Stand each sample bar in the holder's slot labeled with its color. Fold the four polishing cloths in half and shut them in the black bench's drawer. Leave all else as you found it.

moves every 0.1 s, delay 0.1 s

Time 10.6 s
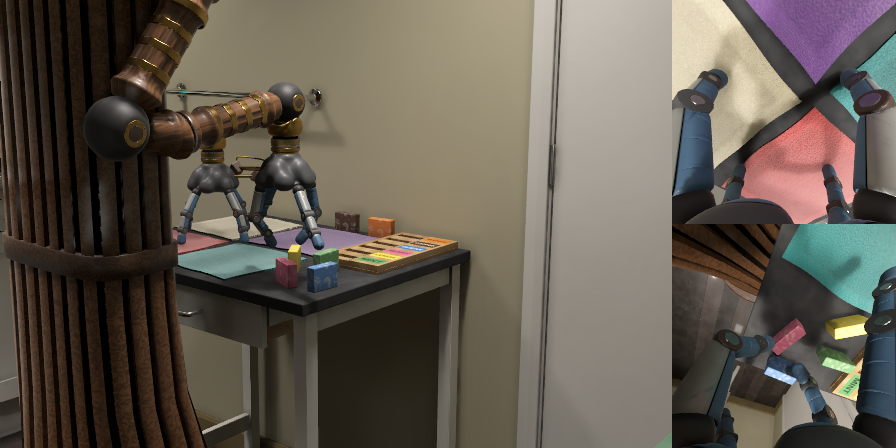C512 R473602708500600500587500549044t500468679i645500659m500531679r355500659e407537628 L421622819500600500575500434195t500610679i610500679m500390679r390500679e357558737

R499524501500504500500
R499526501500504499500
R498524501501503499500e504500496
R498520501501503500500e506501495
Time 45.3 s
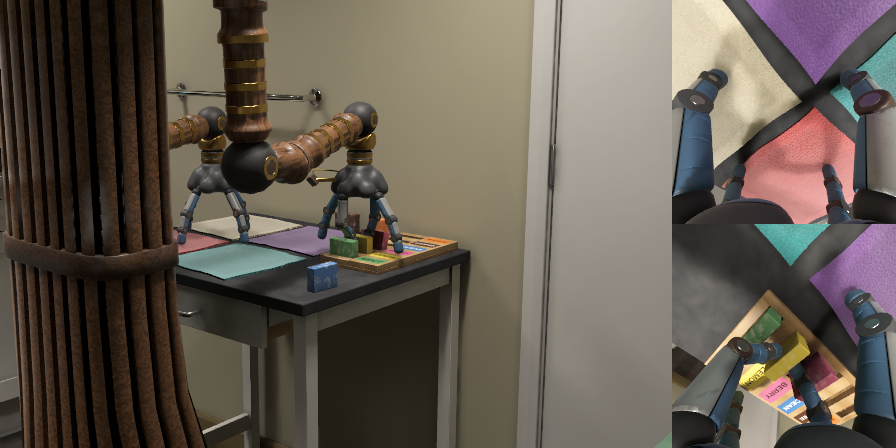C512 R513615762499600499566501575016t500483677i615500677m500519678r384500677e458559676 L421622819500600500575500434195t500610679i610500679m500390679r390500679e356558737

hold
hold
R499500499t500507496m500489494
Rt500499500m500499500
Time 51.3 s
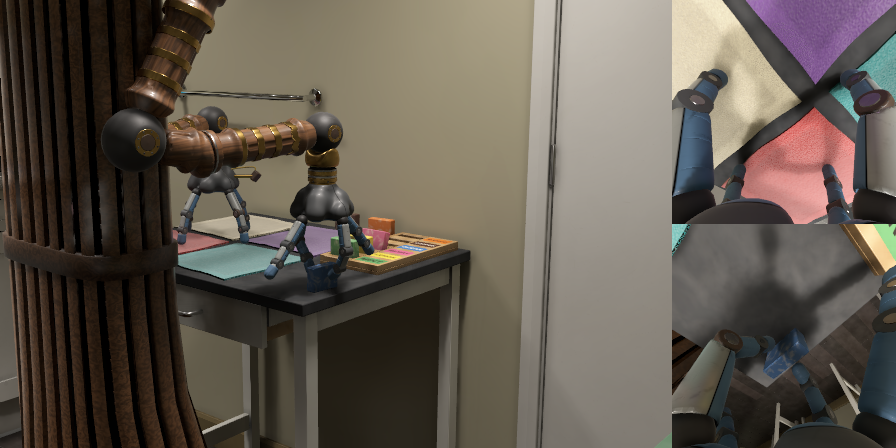C512 R492617700499600499572500430043t500469678i646500657m500531679r356500660e412543635 L421622819500600500575500434195t500610679i610500679m500390679r390500679e357558737

Rt500502500m500497500r498500498
Rt500508500m500492500
Rt500511500m500488500
Rt500511500m500488500r497500497
Rt500506500m500494499
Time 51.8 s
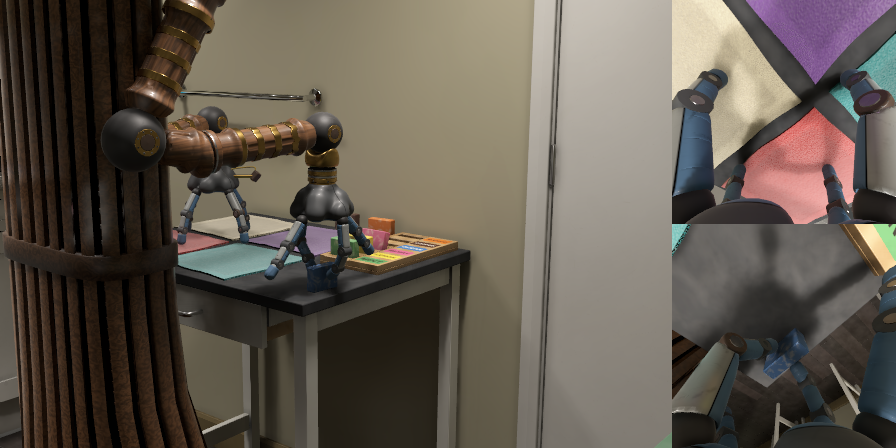C512 R492617700499600499572500430029t500476679i646500657m500525679r357500661e412543635 L421622819500600500575500434195t500610679i610500679m500390679r390500679e357558737

Rt500504498i498500502m500493496r498500498
Rt500509494i493500506m500485491r501500500
Rt500514491i493500506m500478486r504500503
Ri492500506r506500505
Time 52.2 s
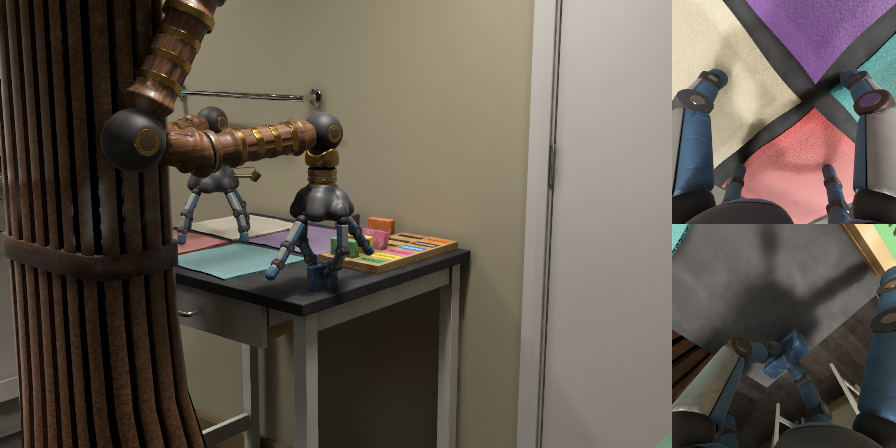C512 R492617700499600499572500430017t500481678i644500659m500519678r360500663e412543635 L421622819500600500575500434195t500610679i610500679m500390679r390500679e357558737

Ri492500506m500479488r505500504
Ri492500506r504500502
Ri492500505r503500502
Ri492500505r503500502
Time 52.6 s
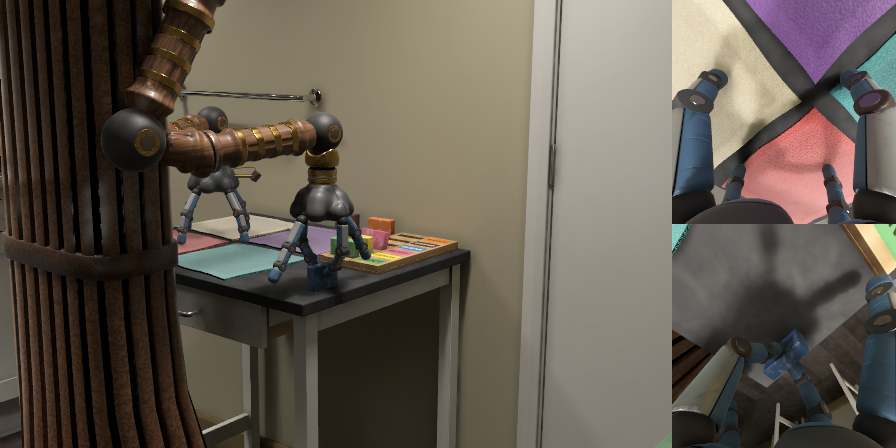C512 R492617700499600499572500430016t500482677i634500667m500518678r368500669e412543635 L421622819500600500575500434195t500610679i610500679m500390679r390500679e357558737

Ri492500505r506500503
Rt500514492i492500505r504500502
Ri492500504m500480488r503500502
R500495500r505500503
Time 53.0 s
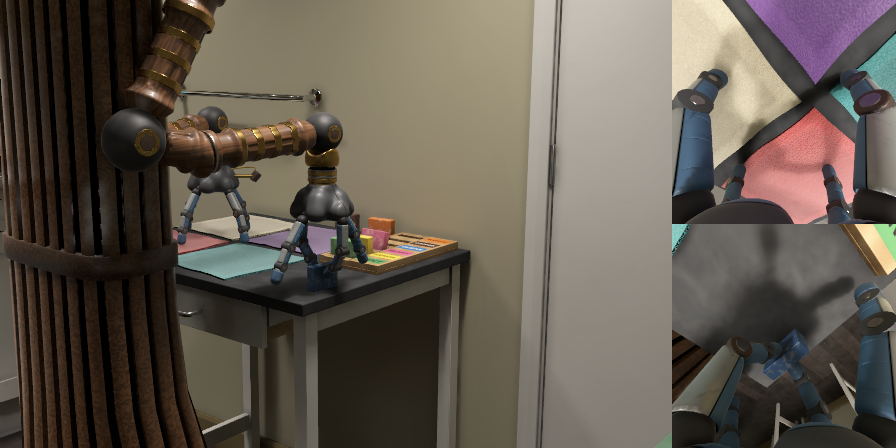C512 R492617700499600499572500430016t500482677i624500673m500518678r375500673e412543635 L421622819500600500575500434195t500610679i610500679m500390679r390500679e357558737

R500489500
R500484499500499499500i496500501r502500501
R500481499r501500500
R499477500500498500500
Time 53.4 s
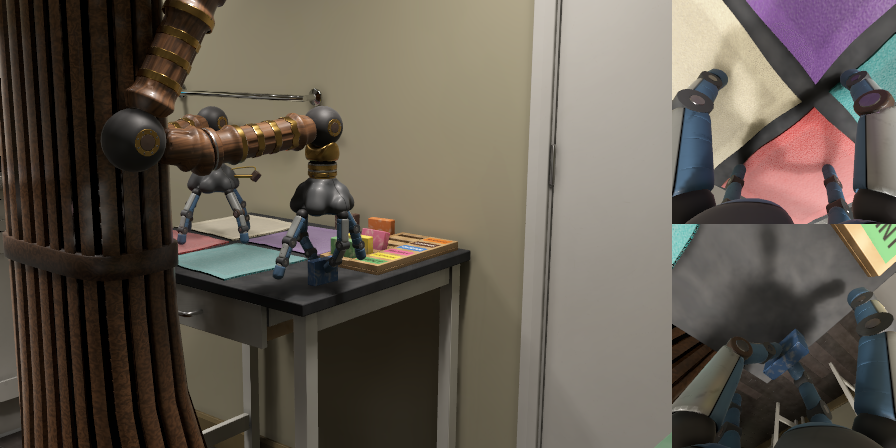C512 R492613700499600499572500431016t500482677i618500676m500518678r379500675e412543635 L421622819500600500575500434195t500610679i610500679m500390679r390500679e357558737

R499473500
R500470500500498501500r503500501
R501470502500497501500
R505478510500493500500r504500501e518510504
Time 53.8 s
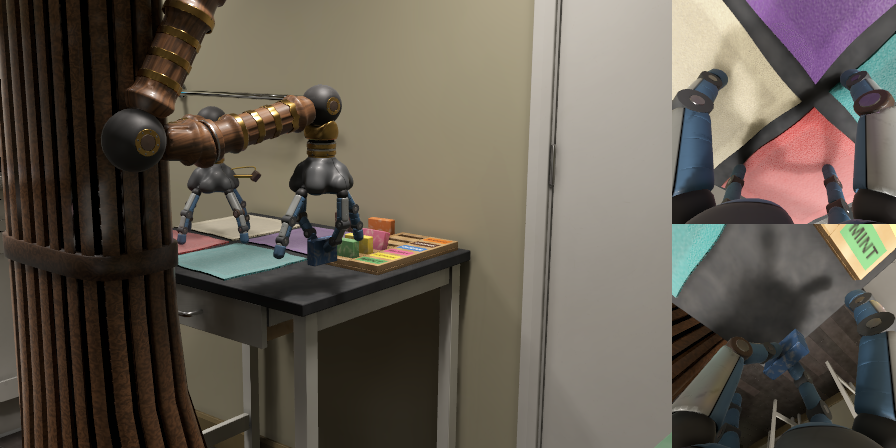C512 R492601700499600499574500433016t500482677i615500677m500518678r380500675e412543635 L421622819500600500575500434195t500610679i610500679m500390679r390500679e357558737

R509489519500489500500
R511496524500486500500
R512499526500485500500
R512500527500485500500
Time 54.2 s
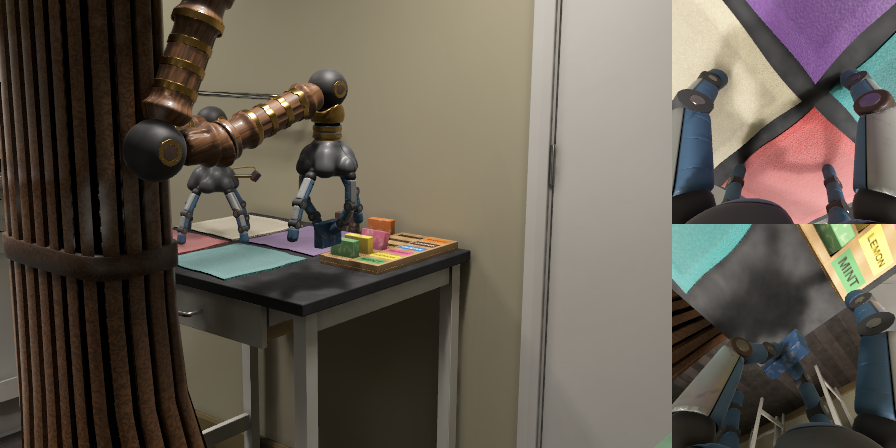C512 R495595707500600500583500445016t500482677i615500677m500518678r384500676e422548638 L421622819500600500575500434195t500610679i610500679m500390679r390500679e357558737

R512500527500485500500
R512499526501485501500
R512499526501485500500
R511499526501485500500
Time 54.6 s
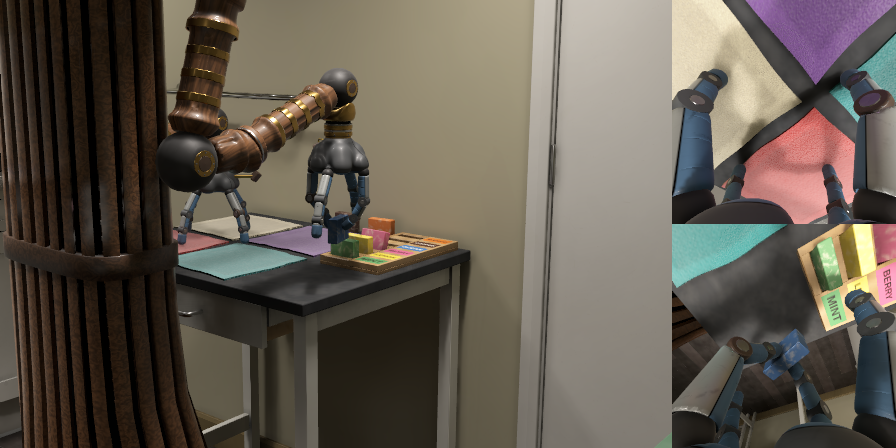C512 R501595719499600499594501466016t500482677i615500677m500518678r384500676e434554646 L421622819500600500575500434195t500610679i610500679m500390679r390500679e357558737

R511499527501485500500
R512499527501485500500
R512500527500485500500
R512500526500485500500
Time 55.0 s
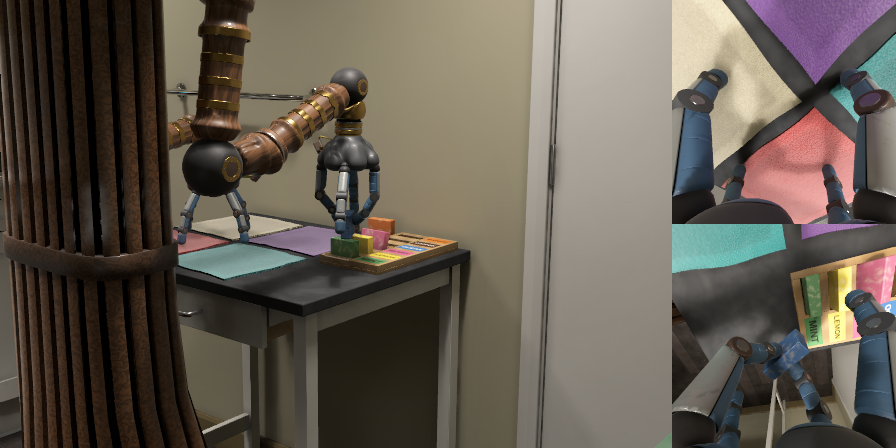C512 R506595731499600500599501488016t500482677i615500677m500518678r384500676e444557655 L421622819500600500575500434195t500610679i610500679m500390679r390500679e357558737

R511499525501486499500e521503519
R508499517501490499500e518501509
R504499508501495500500e513500503
R502500504501497500500e510500500
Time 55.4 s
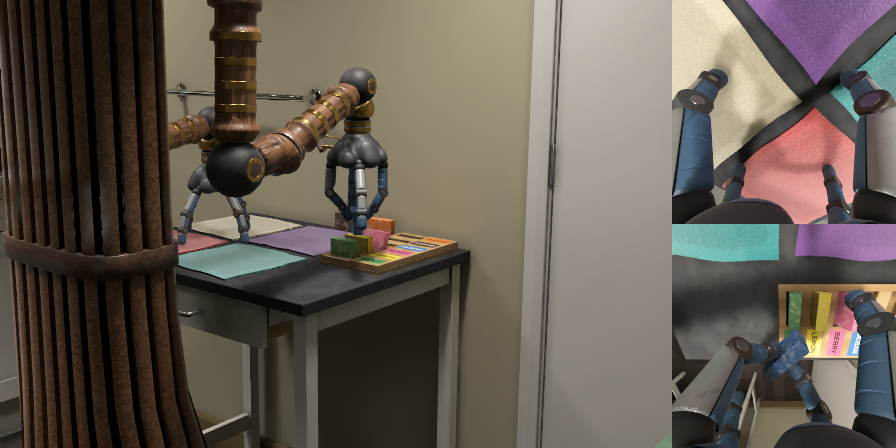C512 R511595742499600499600501508016t500482677i615500677m500518678r384500676e453559663 L421622819500600500575500434195t500610679i610500679m500390679r390500679e357558737

R501499504501497500500e511501499
R502499504500497499500e512500499
R502499505500497499500e513500499
R502499506500497500500e513499500
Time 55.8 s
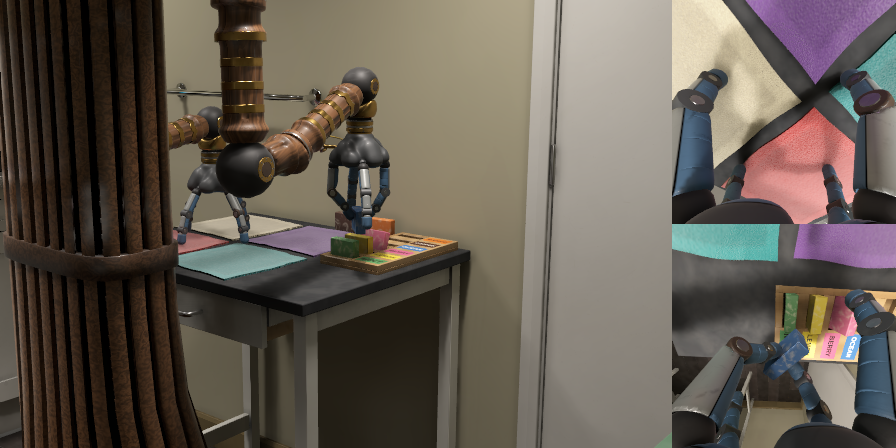C512 R512596744499600500599501513016t500482677i615500677m500518678r384500676e457559662 L421622819500600500575500434195t500610679i610500679m500390679r390500679e356558737

R502499505500497500500e511500501
R502499504500497500500e509500502
R501499504501497500500e507500503
R502499506501496500500e508500505
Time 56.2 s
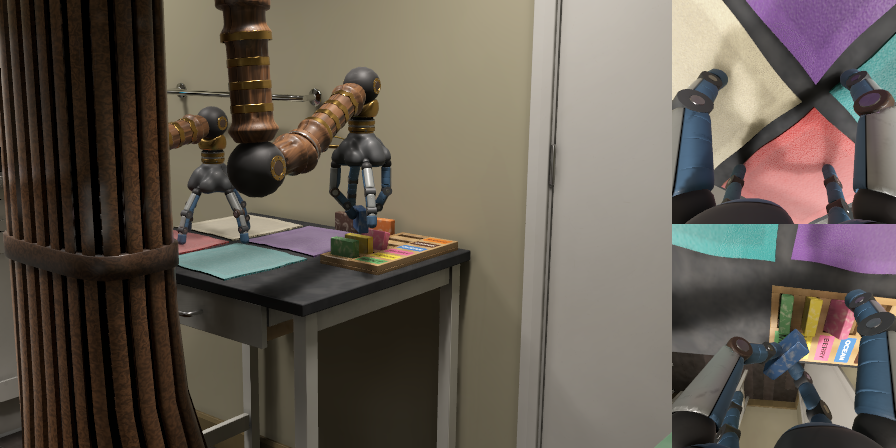C512 R513596746499600499598501518016t500482677i615500677m500518678r384500676e462559663 L421622819500600500575500434195t500610679i610500679m500390679r390500679e357558737

R504499509500495500500e510500508
R505499512500494500500e510499511
R505499513500493500500e508500513
R505499513500492499500e505500514
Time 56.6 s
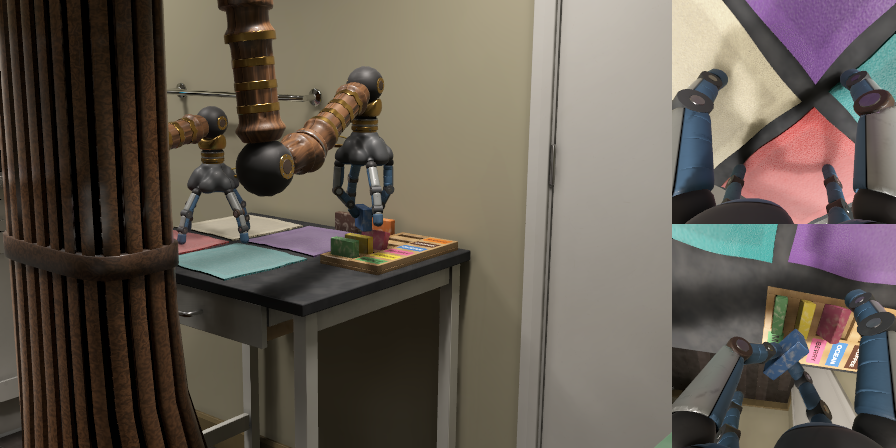C512 R515596750499600499597501525016t500482677i615500677m500518678r384500676e466559666 L421622819500600500575500434195t500610679i610500679m500390679r390500679e357558737

R506499513501492499500e502500516
R507499514501492499500e499500519
R506500515500492500500e493501525
R506500517500490500500e480500537
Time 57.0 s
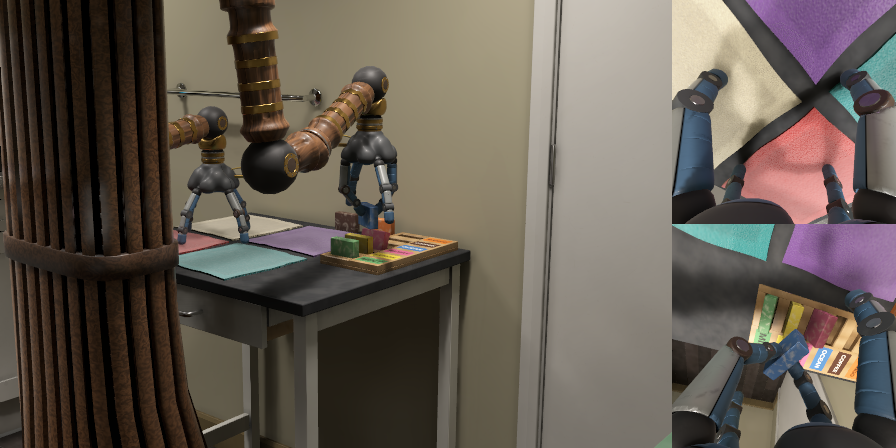C512 R518596757499600500593501537016t500482677i615500677m500518678r384500676e467559673 L421622819500600500575500434195t500610679i610500679m500390679r390500679e356558737

R507500519500488500500e470498547
R510498522500488499500
R510498525500486499500
R512498526501485498500
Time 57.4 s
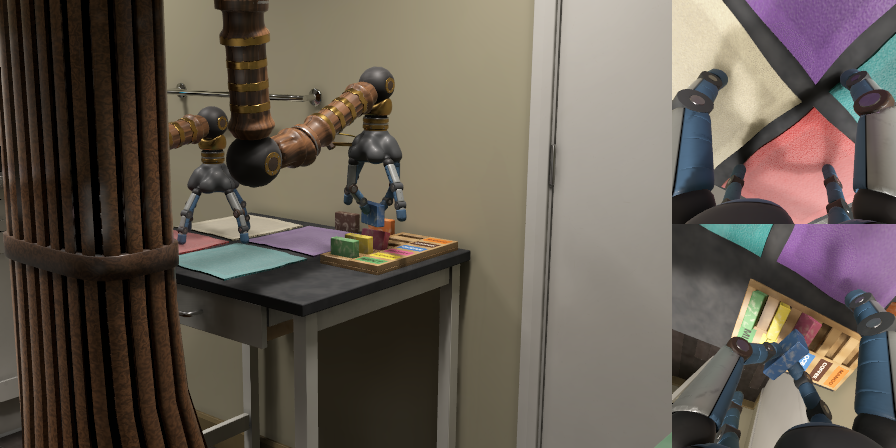C512 R521596765498600499585502552016t500482677i615500677m500518678r384500676e457558691 L421622819500600500575500434195t500610679i610500679m500390679r390500679e356558737

R513499526501485498500
R513500525500486499500
R511502521500488499500
R508507515501491499500
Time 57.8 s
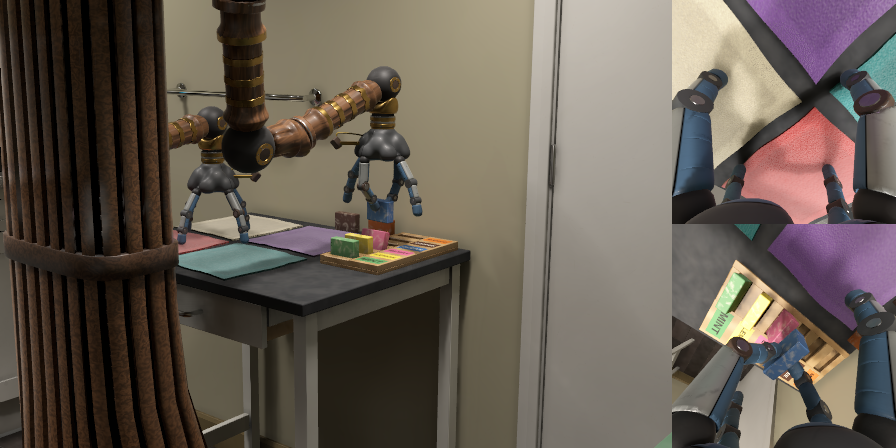C512 R527596777498600499572502570016t500482677i615500677m500518678r384500676e454553709 L421622819500600500575500434195t500610679i610500679m500390679r390500679e356558737

R504515508501495499500
R502520502
R501520498
R500517498
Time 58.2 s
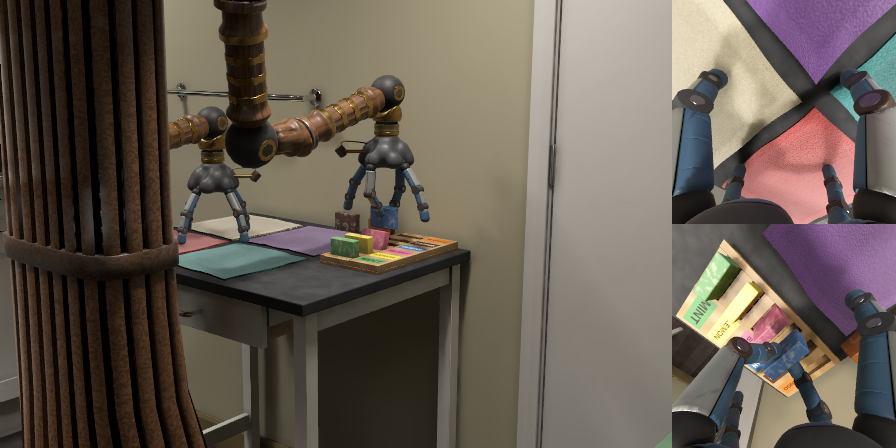C512 R529603781499600499565501576016t500482677i615500677m500518678r384500676e455552712 L421622819500600500575500434195t500610679i610500679m500390679r390500679e356558737

R499514499e498500499
R499510499m500481489r501500501
hold
R500500499
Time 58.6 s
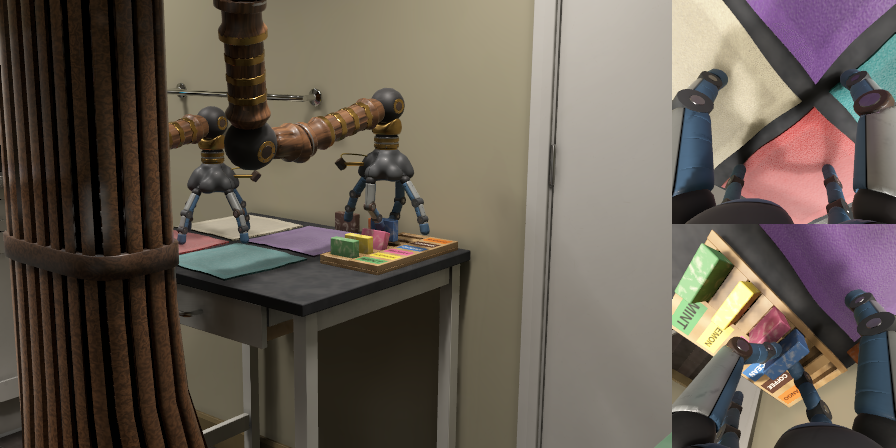C512 R529609781499600500565501576016t500482677i615500677m500518678r384500677e455553710 L421622819500600500575500434195t500610679i610500679m500390679r390500679e356558737

hold
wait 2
R500500499
R501502499
R501503499
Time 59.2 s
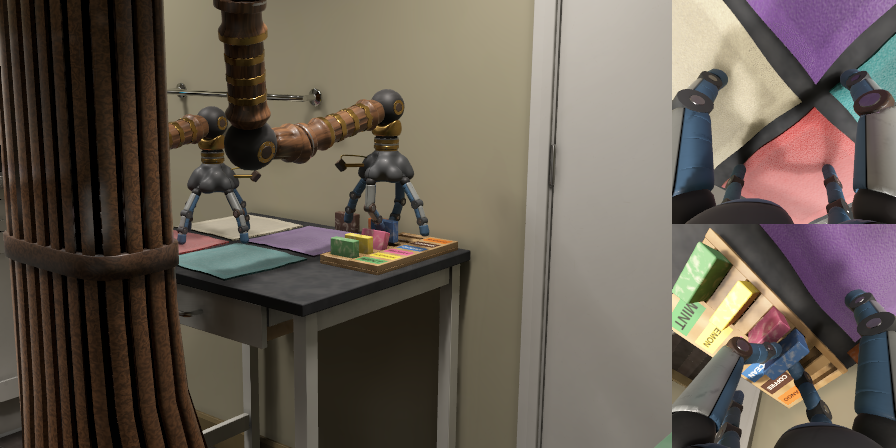C512 R529610781499600500565501576016t500482677i615500677m500518678r385500677e455553710 L421622819500600500575500434195t500610679i610500679m500390679r390500679e356558737

R501504499
R500506498
R500507498m500479488
R500506499
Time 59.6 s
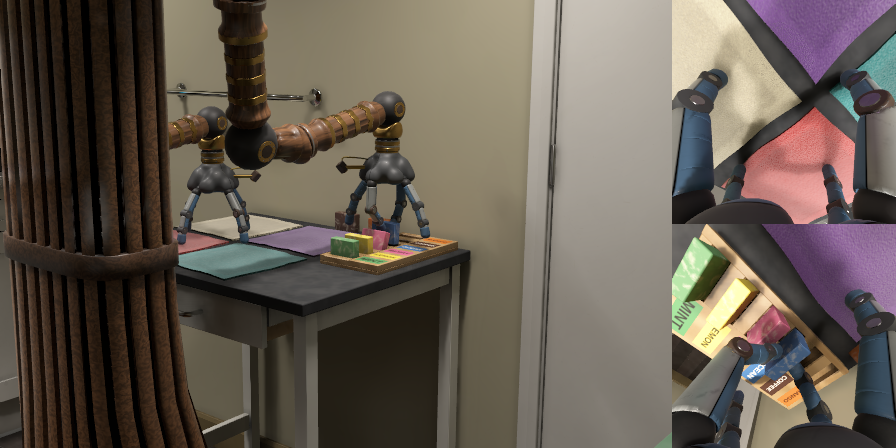C512 R529611781499600499565501576016t500484677i615500677m500519678r385500677e455553710 L421622819500600500575500434195t500610679i610500679m500390679r390500679e356558737

R500499499
hold
Rt500511494m501477486
hold
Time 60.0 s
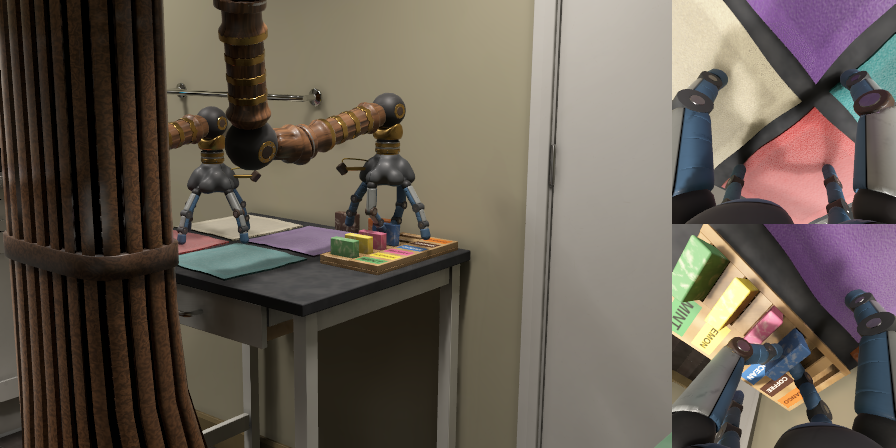C512 R530612781499600500565501576016t500484676i615500677m500520679r385500677e455553710 L421622819500600500575500434195t500610679i610500679m500390679r390500679e356558737

hold
hold
R499498499
R499497499500500499500
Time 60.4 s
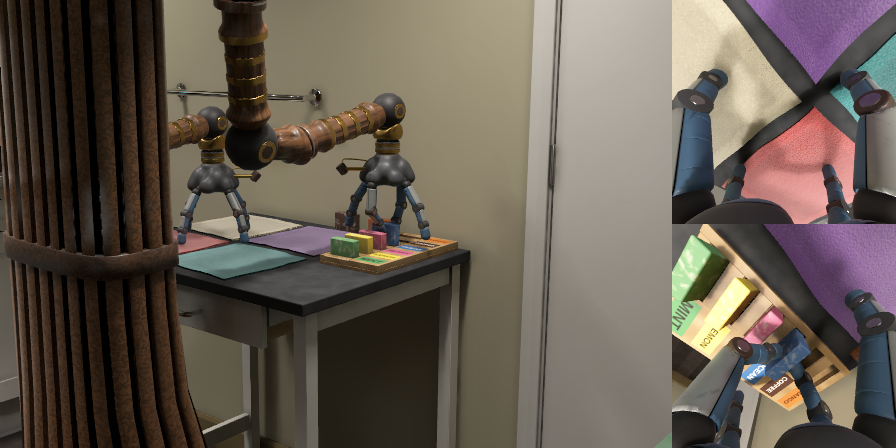C512 R530612781499600500565501576016t500484677i615500677m500519679r385500677e455553710 L421622819500600500575500434195t500610679i610500679m500390679r390500679e356558737

R500497500
hold
hold
R500499499
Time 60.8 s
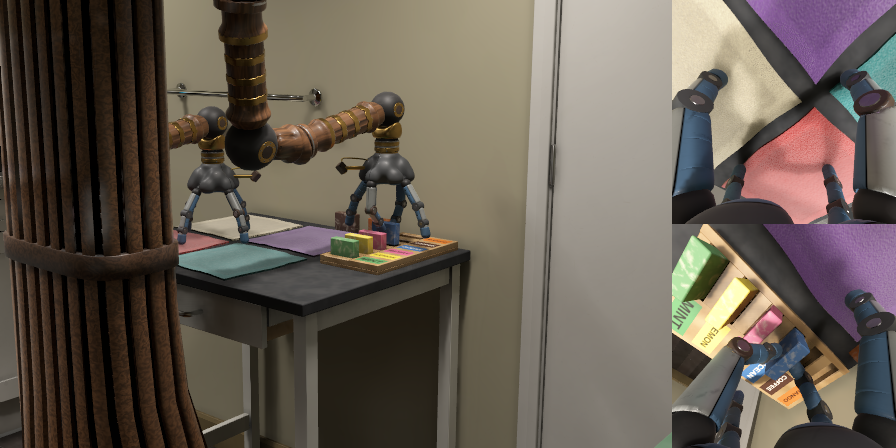C512 R530611782500600499565500576016t500483677i615500677m501519678r385500677e455553710 L421622819500600500575500434195t500610679i610500679m500390679r390500679e356558737

hold
Rm499478487
hold
R500500499
R500501499501501500500
R500502499
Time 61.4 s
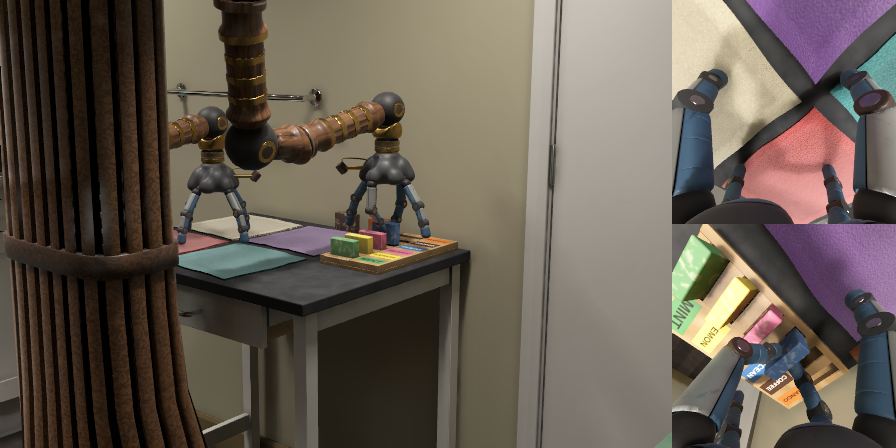C512 R530611782500600500565500576016t500483677i615500677m500519678r385500677e455553710 L421622819500600500575500434195t500610679i610500679m500390679r390500679e356558737

R500503499
R500503499
R499503499
R499504499
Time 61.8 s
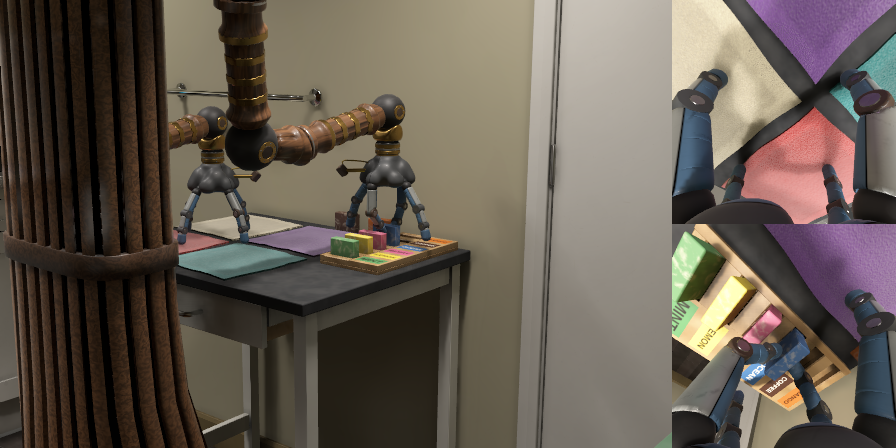C512 R530613782500600500566500575016t500483677i615500677m500519678r385500677e455553709 L421622819500600500575500434195t500610679i610500679m500390679r390500679e356558737

R499504498
R499503498
R499502499
hold
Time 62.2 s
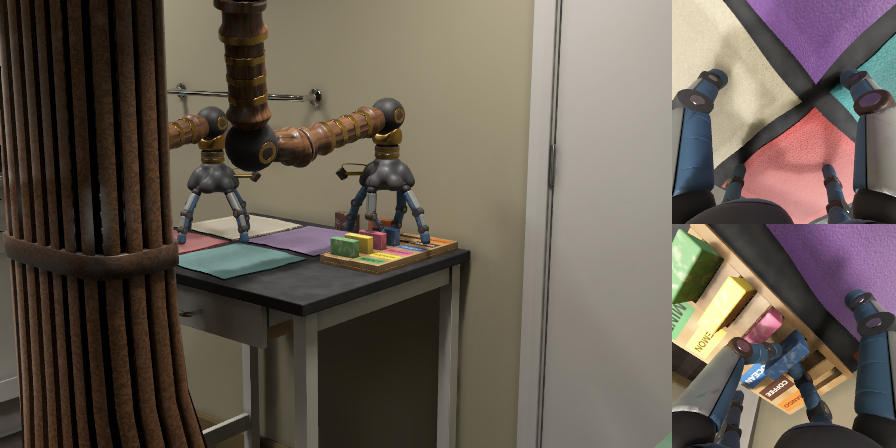C512 R530615781500600500566500575016t500483677i615500677m500519678r385500677e455553708 L421622819500600500575500434195t500610679i610500679m500390679r390500679e356558737

hold
R500500499t500509495m500483491
Rt500503498m500494497
Rt500499500m500501500
Rt500499500
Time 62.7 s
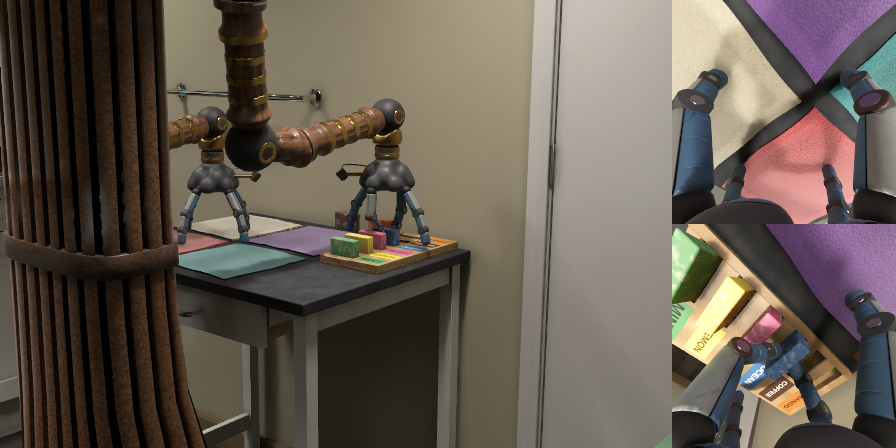C512 R530615782500600500566500575017t500482677i615500677m500519678r385500677e455553709 L421622819500600500575500434195t500610679i610500679m500390679r390500679e356558737

Rt500498500m500502500
Rt500498500m500502500
Rt500495500i504500498m500504499r496500498
Rt500494501
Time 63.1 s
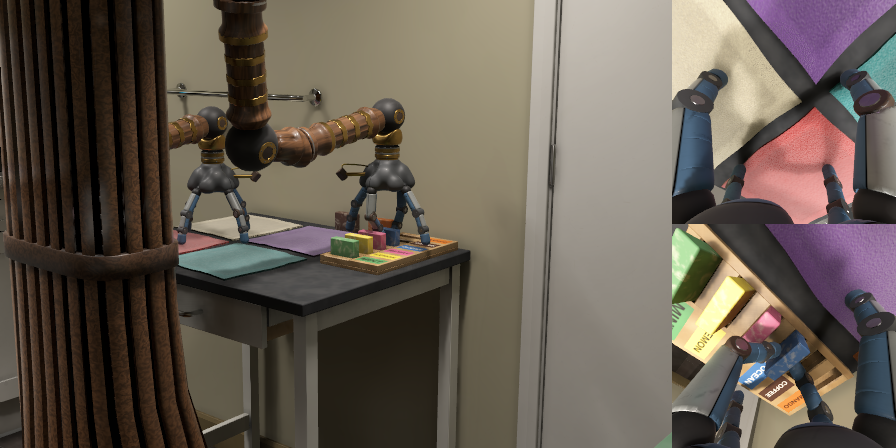C512 R530615782500600500566500575021t500481677i615500677m500522679r385500677e455553709 L421622819500600500575500434195t500610679i610500679m500390679r390500679e356558737

Rt500494501m500502500
hold
Rt500496501
hold
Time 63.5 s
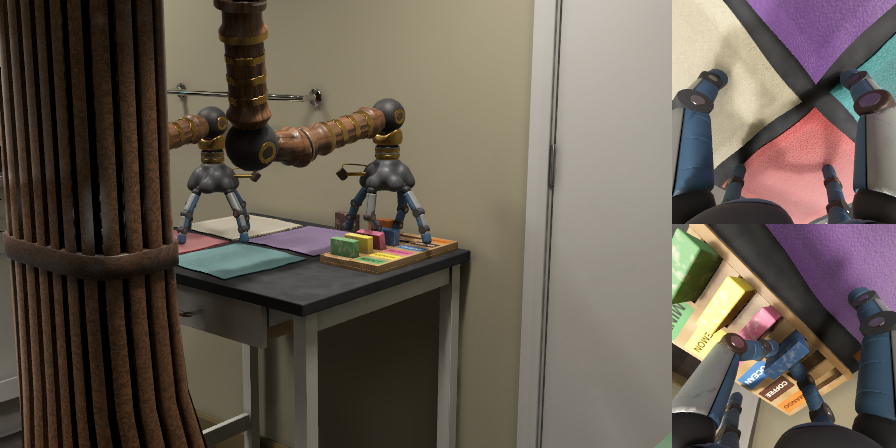C512 R530615782500600500566500575029t500476677i619500675m500525678r381500676e455553709 L421622819500600500575500434195t500610679i610500679m500390679r390500679e356558737

Rt500499501
Rt500501500
Rt500503500
Ri502500499r498500499
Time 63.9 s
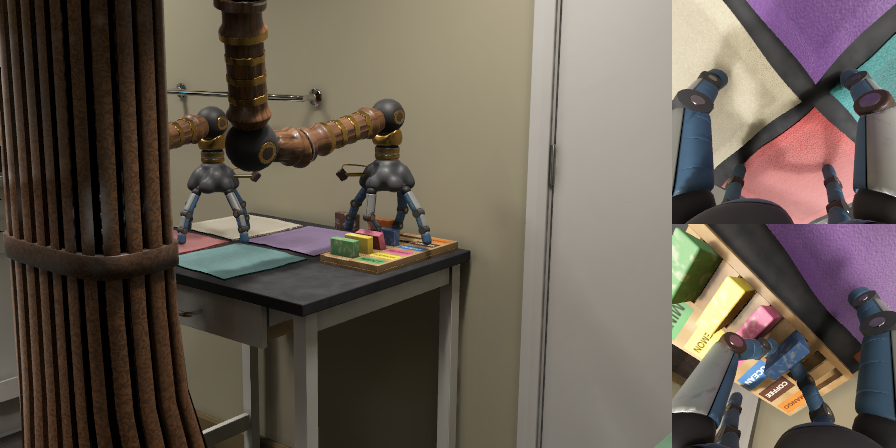C512 R530615782500600500566500575031t500474678i619500675m500525678r381500676e455553709 L421622819500600500575500434195t500610679i610500679m500390679r390500679e356558737

R499496499t500501500i510500495r490500495
R499489499r490500495
R500481499
R500472499t500499500i507500496m500501500r493500496
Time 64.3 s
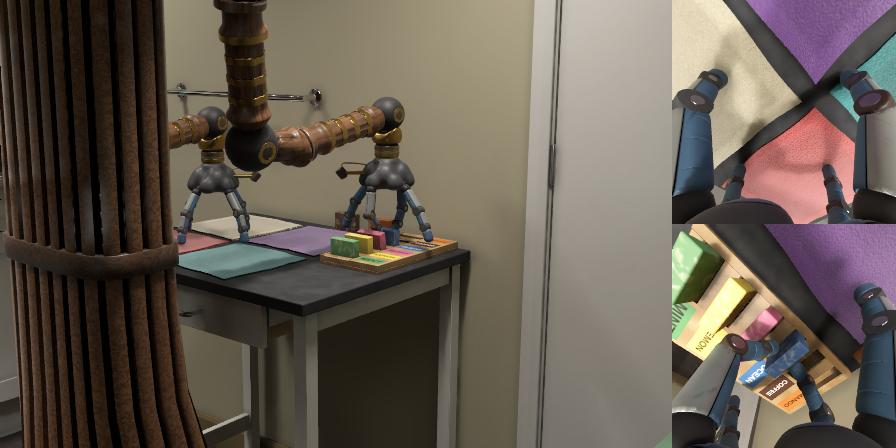C512 R530613782500600500566500575028t500477678i626500671m500525678r374500672e455553709 L421622819500600500575500434195t500610679i610500679m500390679r390500679e356558737

R499471503501500499500i509500494r491500494
R498477510504499497500t500499501i511500493r488500491
R497486518507497495500t500497501i510500493m500503501r489500492
R497493524509496493500i508500494r492500493
